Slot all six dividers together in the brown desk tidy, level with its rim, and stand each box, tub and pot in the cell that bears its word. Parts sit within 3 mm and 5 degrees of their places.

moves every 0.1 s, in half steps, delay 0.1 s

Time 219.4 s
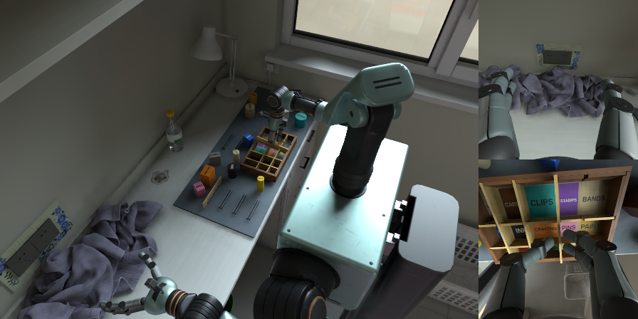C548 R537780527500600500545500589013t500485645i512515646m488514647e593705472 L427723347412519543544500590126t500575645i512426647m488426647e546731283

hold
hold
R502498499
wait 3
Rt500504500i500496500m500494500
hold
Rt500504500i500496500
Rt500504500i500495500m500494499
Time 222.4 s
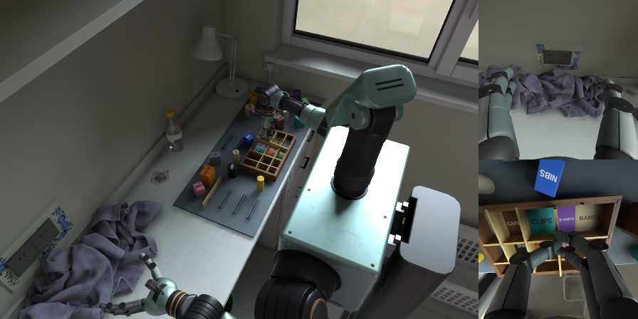C548 R528781532501600502545498589000t500498643i512504644m488498644e579710472 L428723347412519543544500590126t500575645i512426647m488426647e546731283

R494512502
R496510501
Rt500525482m500483489
R497508500t500524482i500480490m500484490
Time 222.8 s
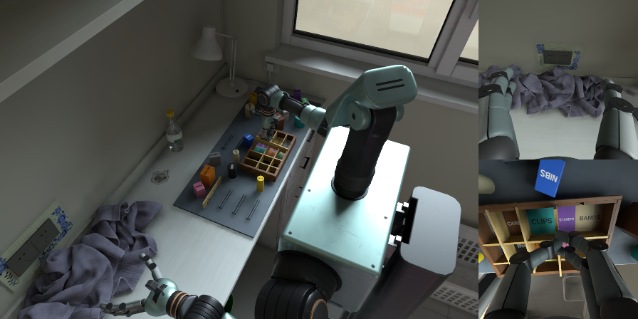C548 R528781532500600502545498589000t500498643i512504644m488498644e579710472 L428723347412519543544500590126t500575645i512426647m488426647e546731283

R499506498i500479489m500484489
R500504500i500480489
R500502500t500523481
R502500499m500485489
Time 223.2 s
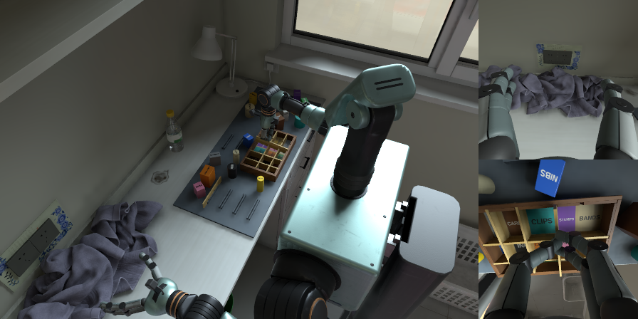C548 R529781532500600502545498590000t500498643i512503644m488498644e580710472 L428723347412519543544500590126t500575645i512426647m488426647e546731283

R503500497t500522482
R503492497t500523483m500485490
R504476499
R514468504498500501500t500521486m500485491
